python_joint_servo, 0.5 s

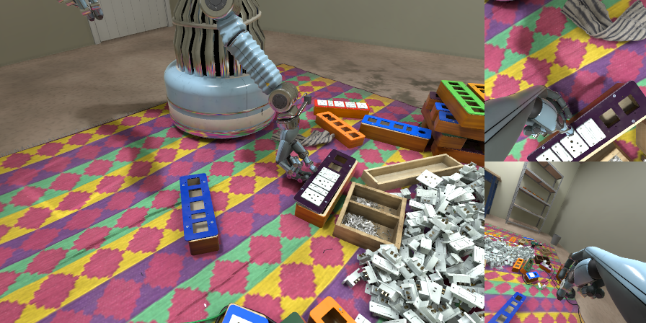R joints 53 74 -54 139 3 -35 73, 520 -18 496, 1 31 -95, 77 61 21, 25, tips 16 68 127, 26 110 127, 7 110 127, -10 63 72, -20 60 62. L joints 55 -3 115 58 163 30 -11, 318 462 64, 17 90 -41, 7 40 91, 18, tips 16 -72 127, 25 -106 127, 7 -107 127, -10 -63 65, -22 -61 58. Torso joints 8. Camera 994 545 591, -73 -33 -60, -41 91 0
right.servo_j([0.931, 1.284, -0.947, 2.432, 0.055, -0.608, 1.274])
right.gripper.move(0.025)
right.move_thumb(0.016, 0.068, 0.127)
right.move_index(0.026, 0.110, 0.127)
right.move_middle(0.007, 0.110, 0.127)
right.move_ring(-0.010, 0.063, 0.072)
right.move_little(-0.020, 0.060, 0.062)
left.servo_j([0.961, -0.044, 2.016, 1.008, 2.853, 0.516, -0.193])
left.gripper.move(0.018)
left.move_thumb(0.016, -0.072, 0.127)
left.move_index(0.025, -0.106, 0.127)
left.move_middle(0.007, -0.107, 0.127)
left.move_ring(-0.010, -0.063, 0.065)
left.move_little(-0.022, -0.061, 0.058)
torso.move(0.008)

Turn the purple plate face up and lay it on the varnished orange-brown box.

right.servo_j([0.931, 1.284, -0.946, 2.432, 0.056, -0.608, 1.275])
right.move_middle(0.007, 0.109, 0.127)
right.move_ring(-0.010, 0.063, 0.071)
left.servo_j([0.888, -0.104, 1.825, 1.061, 2.850, 0.528, -0.014])
left.gripper.move(0.019)
left.move_thumb(0.016, -0.071, 0.126)
left.move_index(0.026, -0.107, 0.127)
left.move_middle(0.007, -0.106, 0.127)
left.move_ring(-0.010, -0.062, 0.071)
left.move_little(-0.020, -0.060, 0.063)
